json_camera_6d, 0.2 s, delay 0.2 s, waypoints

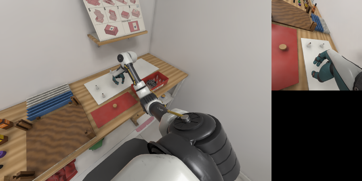R -126 -63 721, 7 68 73, -100 5 5, 22, tips 14 28 125, 24 66 126, 7 65 125, -10 40 66, -21 39 59. Base. Camera 608, 2 -66 -75
{"arm": {"position": [-0.126, -0.063, 0.721], "rotation": [-0.004, 0.729, -0.685, -0.998, 0.045, 0.054], "gripper": 0.022, "thumb": [0.014, 0.028, 0.125], "index": [0.024, 0.066, 0.126], "middle": [0.007, 0.065, 0.125], "ring": [-0.010, 0.040, 0.066], "little": [-0.021, 0.039, 0.059]}, "base": [0.000, 0.000, 0.000]}

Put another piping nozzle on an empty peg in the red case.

{"arm": {"position": [-0.208, -0.031, 0.692], "rotation": [-0.009, 0.738, -0.675, -1.000, 0.002, 0.016], "gripper": 0.023, "thumb": [0.015, 0.028, 0.125], "index": [0.024, 0.066, 0.126], "middle": [0.007, 0.065, 0.126], "ring": [-0.010, 0.041, 0.065], "little": [-0.021, 0.039, 0.059]}, "base": [0.000, -0.001, 0.000]}
